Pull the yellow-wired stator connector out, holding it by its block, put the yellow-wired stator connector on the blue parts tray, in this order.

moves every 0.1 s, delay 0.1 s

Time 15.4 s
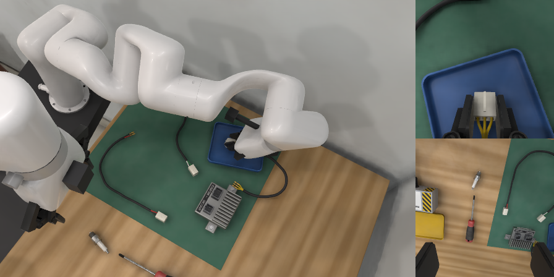C564 R450650295500600500533500594089e358620257 L530724354451583527548500588022e466675372

hold
hold
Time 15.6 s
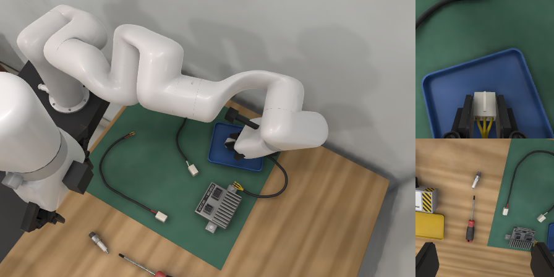C564 R450650295500600500533500594089e358620257 L530724354451583527548500588022e465674371

L500501500500500500516
hold
hold
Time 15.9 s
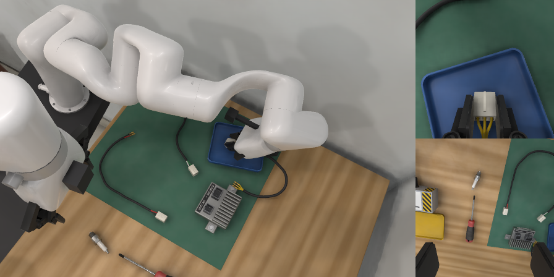C564 R450650294500600500533500594089e358620257 L530724354451583527548500588024e465674371

hold
L500496500500500500522
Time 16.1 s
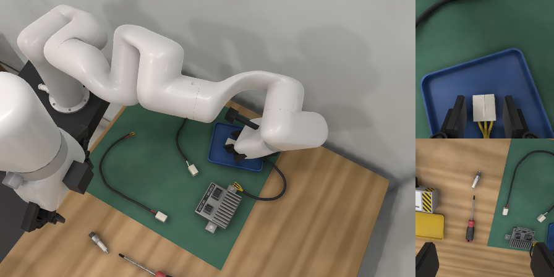C564 R450650295500600500533500594089e358620257 L529725354451583527548500588038e465674371

L500492500
L500488500
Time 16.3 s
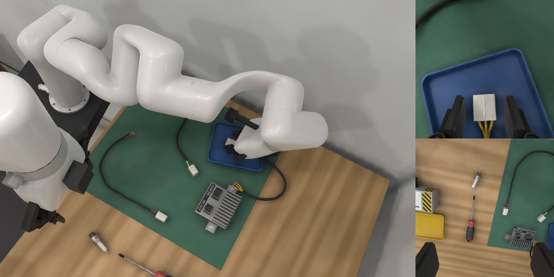C564 R450650295500600500533500594089e358620257 L529724354451583527548500588040e465674371

L499487501
L499487503
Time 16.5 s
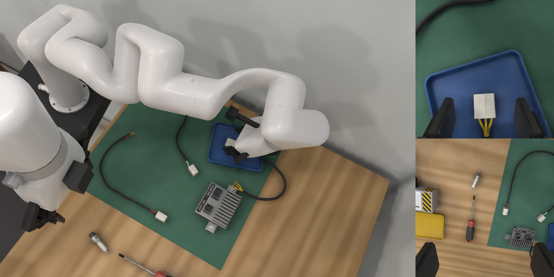C564 R450650295500600500533500594089e358620257 L530722354451583527548500588060e466675374

L495479503500500500529e498485505
L489467505e484465497
